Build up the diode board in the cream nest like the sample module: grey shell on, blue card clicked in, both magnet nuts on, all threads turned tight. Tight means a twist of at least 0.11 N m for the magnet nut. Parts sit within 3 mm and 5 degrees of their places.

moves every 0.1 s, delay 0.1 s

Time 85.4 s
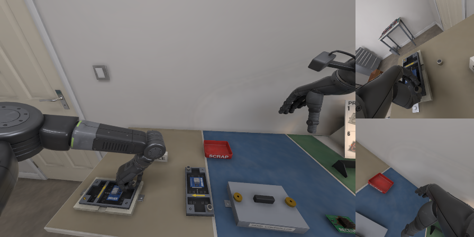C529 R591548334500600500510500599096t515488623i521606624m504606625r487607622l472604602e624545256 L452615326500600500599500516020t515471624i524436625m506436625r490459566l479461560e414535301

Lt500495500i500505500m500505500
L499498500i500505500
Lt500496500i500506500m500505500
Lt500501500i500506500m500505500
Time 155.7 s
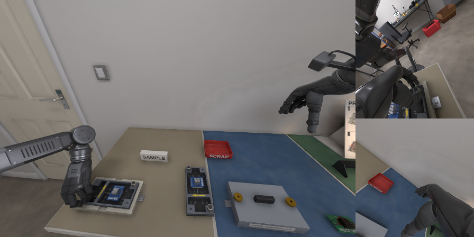C529 R591548334500600500510500599096t515488623i521606624m504606625r487607622l472604602e624544256 L411614314499600500487500599018t515470624i524437625m506437625r490460566l478461559e375552275

Lt499500500i500505500m500505500
Li500505500m500505500
Li500505500m500505500
Lt500493498i500502499m500502499
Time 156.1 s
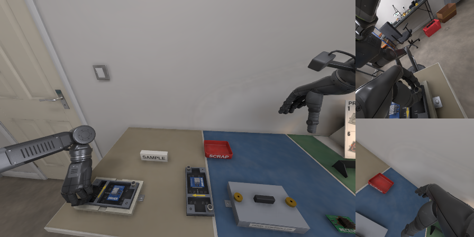C529 R591548334500600500510500599096t515488623i521606624m504606625r487607622l472604602e624544256 L411614314500600500486500599013t515470625i524442626m506443626r490460566l478461559e375552275

Lt501482495i499505498m500505497r500500498l501500498
Lt503473490i498509495m499509494r500500497
Lt503471489i497512495m499512494r500500497l501500497
Lm499512494r500500497
L501499498r500500497l501500498
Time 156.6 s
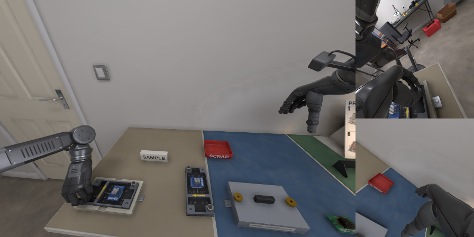C529 R591548334500600500510500599096t515488623i521606624m504606625r487607622l472604602e624544256 L411615314500600500486500599009t516467624i524443625m506443625r490460563l479461557e375552274

Lr500500497l501500498
Li498512495r500500497l500500498
hold
L501499498500501500500r500499497l500500498
L500499498500508500500
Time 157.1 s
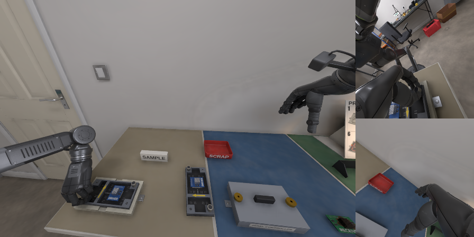C529 R591548334500600500510500599096t515488623i521606624m504606625r487607622l472604602e624544256 L411615314500600500487500599009t515467624i524444625m505443625r490460559l479461554e375552275

L500499498500515500500
L500499498500520500500t502473489r500499499l500499499e506497508
L499499498500521500500
L499499498500521501500
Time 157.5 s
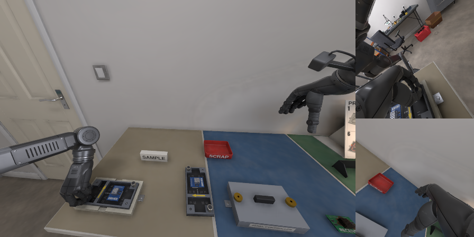C529 R591548334500600500510500599096t515488623i521606624m504606625r487607622l472604602e624544256 L411615314500600500507500600008t517467624i524443625m505444625r490459557l479460552e376551276

L499499498500521501500t500473489r499499499l500499499
L499499499499521500500
L499499499499521500500e503495503
L498499498500521500500t497474489r500499499l500499500
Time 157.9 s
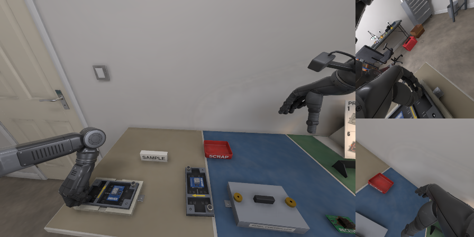C529 R591548334500600500510500599096t515488623i521606624m504606625r487607622l472604602e624544256 L411615314500600500535500594007t519466624i524443625m505445624r490458556l478459551e378551278

L498499499500519500500
L498499499500513500500t494474489i497513495m500509495r500499500
hold
Lt492475490
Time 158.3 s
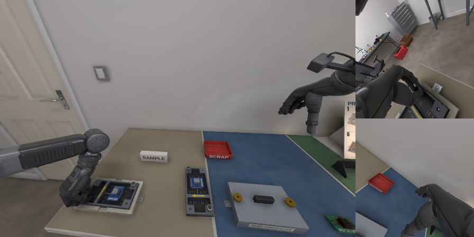C529 R591548334500600500510500599096t515488623i521606624m504606625r487607622l472604602e624544256 L410615315500600500554500584006t521466624i523443625m505446624r490457556l478458551e378550279

hold
Lt491475489
Lt495487496i499507498m501504498
L499499499500500501500t501500500i500499500m500501500
Lt500501500m500499500
L499500499t500501500i500498500m499499500
Lt499501500i500498500m500498500
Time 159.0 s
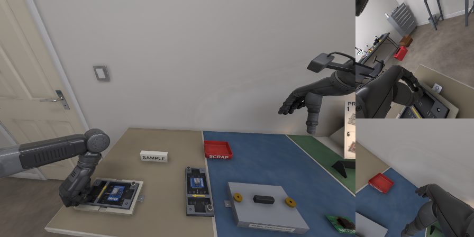C529 R591548334500600500510500599096t515488623i521606624m504606625r487607622l472604602e624544256 L410615315500600500554501584010t522468625i523442625m505445625r490457556l478458551e378550279

Lt499502500i500497500m500497500
Lt497504499i500495500m501492500r500502503l501502502
Lt495504499i501496500m501491500r500503504l500501503
L500499499500494500500t495501500m501494501r500502506l501502505
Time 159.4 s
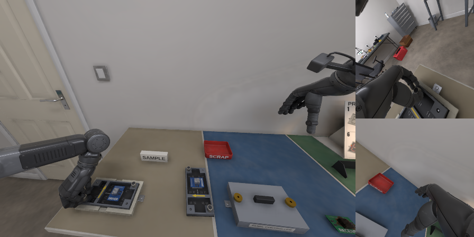C529 R591548334500600500510500599096t515488623i521606624m504606625r487607622l472604602e624544256 L410615314500600500555501584018t520471624i523437625m505439624r490458558l478459552e378550279

L500499499501484500500l500501504
L500499499501472500500i500499500m501500500
L500499499500462500500t499499500r500500502l500500502e496501495
L500499499500460500500r500500502
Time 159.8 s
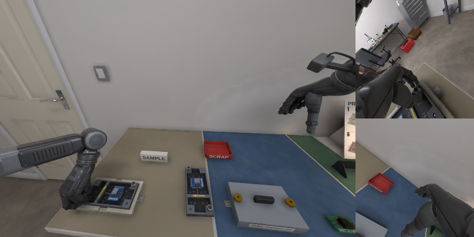C529 R591548334500600500510500599096t515488623i521606624m504606625r487607622l472604602e624544256 L410615314499600500530500595022t516472624i524435625m506435625r490460563l478460557e378551278

L500498500500465500500r500500502l501500502
L500499499500476500500r500500502
L500499499500488499500r500500502
hold
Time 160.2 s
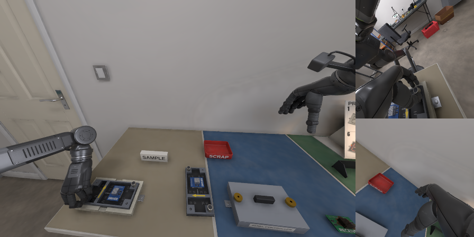C529 R591548334500600500510500599096t515488623i521606624m504606625r487607622l472604602e624544256 L410615314499600499487500599021t515472624i523435625m506435625r490460565l479460559e376552275

hold
hold
L501499499t500495500i500504500m500504500
L502499498501500501500
Lt500495500i500504500m500504500
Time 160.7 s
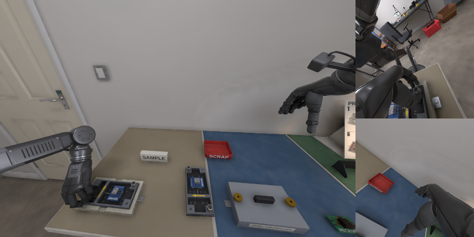C529 R591548334500600500510500599096t515488623i521606624m504606625r487607622l472604602e624544256 L411615314500600500486500599017t515470624i524437625m506437625r490460566l479460559e375552275

Lt500500499i500504500m500504500
L501499499t500500499i500504500m500504500
Li500505500m500504500
Li500505500m500504500
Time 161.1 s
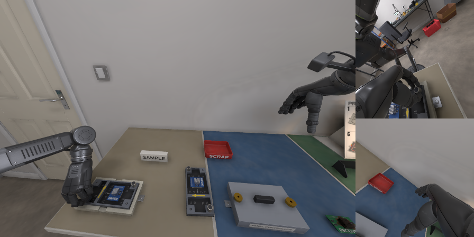C529 R591548334500600500510500599096t515488623i521606624m504606625r487607622l472604602e624544256 L411615314499600500486499599013t516470624i524442625m506442625r490460566l479460559e375552275

Li500501500m500499500
Lt500489497i499504498m500503498r500500499
Lt502478493i498508496m499508496r500500497l500500498
L500499499t502473490i497512495m499512494
Lr500500497l501500497
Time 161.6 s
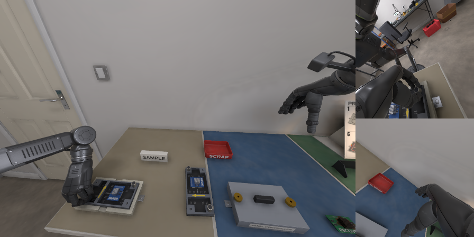C529 R591548334500600500510500599096t515488623i521606624m504606625r487607622l472604602e624544256 L411615314499600500486499599010t516468624i524443625m506443625r490460565l479460559e375552275

Li498513495r500500497
Li498513495l501499498
Lm500512494r500500497l500500498
L500499499500502500500
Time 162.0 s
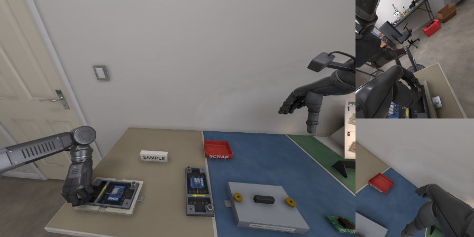C529 R591548334500600500510500599096t515488623i521606624m504606625r487607622l472604602e624544256 L411615314499600500486499599008t516468624i524445625m506443625r490460561l479460555e375552275

L500499499500508500500r500499497l500500498
L500499499500516500500
L499499499500520500500r500499498l500499498
L499499499500520500500e504496505
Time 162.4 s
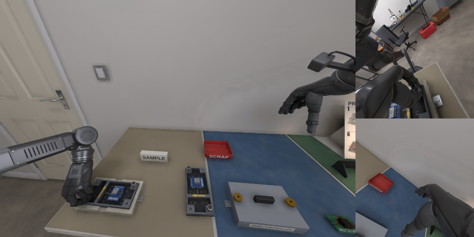C529 R591548334500600500510500599096t515488623i521606624m504606625r487607622l472604602e624544256 L411615314499600500497500600009t517468624i524444625m507444625r490459558l479460553e376552276

L499499499500520500500r500499498
L499499499500521500500
L498499499500521500500t498475490m499510495r500499499l500499499
L498499500500521500500
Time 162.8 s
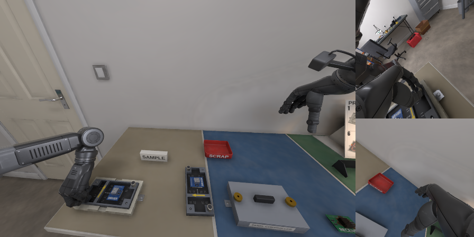C529 R591548334500600500510500599096t515488623i521606624m504606625r487607622l472604602e624544256 L411614314500600500525500597008t519468624i524444625m507445624r490458556l478459552e377550277

L498499500500520501500
L498499500500519501500e502497502
L498499500501512500500t494476490r499499500
L498499500501505500500
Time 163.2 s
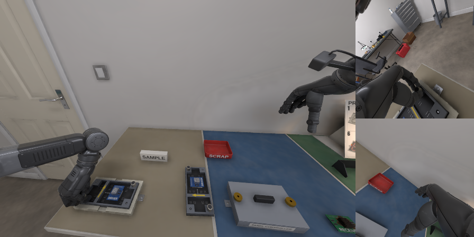C529 R591548334500600500510500599096t515488623i521606624m504606625r487607622l472604602e624544256 L410614314499600500551500586008t521467624i524444625m507445624r490458556l478458551e378550279

hold
Lt492476491
hold
L499499499500500500500t491476490m499509496
hold
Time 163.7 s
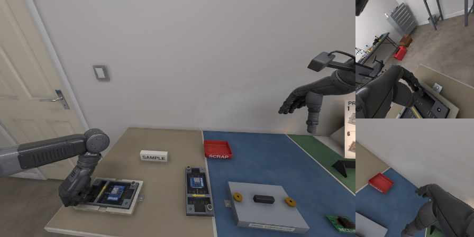C529 R591548334500600500510500599096t515488623i521606624m504606625r487607622l472604602e624544256 L410615314500600500555500584008t521467624i524444625m507445624r490457556l478458551e378550279

hold
Lt490476490i498512495
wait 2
Lt490476490i497510496m500509495
hold
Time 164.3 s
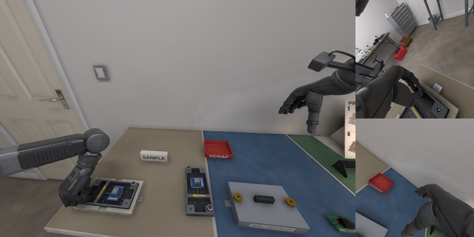C529 R591548334500600500510500599096t515488623i521606624m504606625r487607622l472604602e624544256 L410614314500600500555500584007t520467624i525445625m506445624r490457556l478458551e378550278

Lt494483494i498506497m500507497
Lt497495498i499502499m500502499
L499500499t500501500i501500500m500499500
Lt500501500i500499500
Lt499501500i500498500m500498500
Lt499502500i500497500m500498500
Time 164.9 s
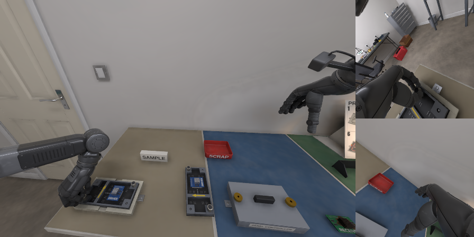C529 R591548334500600500510500599096t515488623i521606624m504606625r487607622l472604602e624544256 L410615314500600500555500584010t521469624i525444625m506444625r490457556l478458551e378550278

Lt498506500i500491500m500491500r500501502l500501501
Lt496512500i500486500m500485500r500503503l501502503
L500497499t496514500i499483500m500483500r500502506l501503504
L500491499t497508500r500501505l501501505
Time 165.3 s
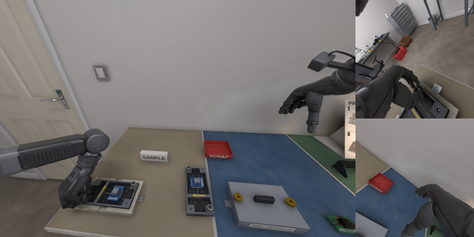C529 R591548334500600500510500599096t515488623i521606624m504606625r487607622l472604602e624544256 L410615314500600500555500584025t519476624i525435625m506435625r490459558l478459552e378550278

L500482499t498503500e500490498
Re500500502 L501468499r500501503l501501502e503475497
L502455497r500500502l500500502e506460494
L506446493r500500502e509450490
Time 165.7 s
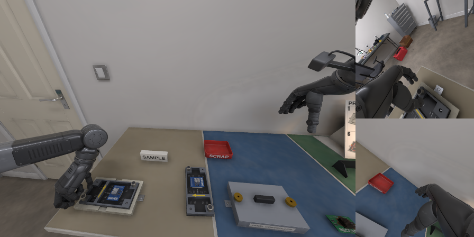C529 R591548334500600500510500599096t515488623i521606624m504606625r487607622l472604602e624544256 L410608314500600500555500584045t515484624i524424625m506423625r490460563l479461557e379545277

L509445488r500500502e512449488
L513448484l501500501e513451485
L514456482r500500501e513459485
L512468485e511470488
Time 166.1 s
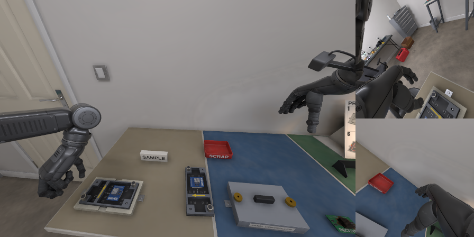C529 R591548334500600500510500599096t515488623i521606624m504606625r487607622l472604602e624544256 L413587310500600500555500584045t515484624i524424625m506423625r490460566l478461559e382526273

L507480490e507482492
L503491495e504491497
hold
hold
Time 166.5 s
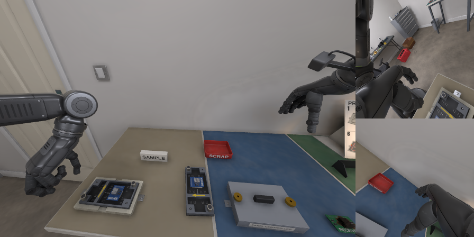C529 R591548334500600500510500599096t515488623i521606624m504606625r487607622l472604602e624544256 L417578306500600500555500584045t515484624i524424625m506423625r490460566l479461559e385517269

hold
hold
hold
hold
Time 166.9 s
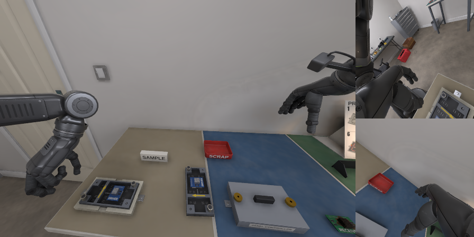C529 R591548334500600500510500599096t515488623i521606624m504606625r487607622l472604602e624544256 L417578306500600500555500584045t515484624i524424625m506423625r490460566l479461559e386517269

hold
hold
hold
hold
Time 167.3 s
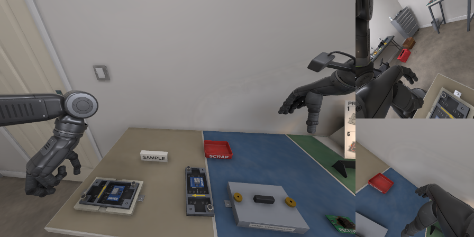C529 R591548334500600500510500599096t515488623i521606624m504606625r487607622l472604602e624544256 L417578306500600500555500584045t515484624i524424625m506423625r490460566l479461559e386517269

done
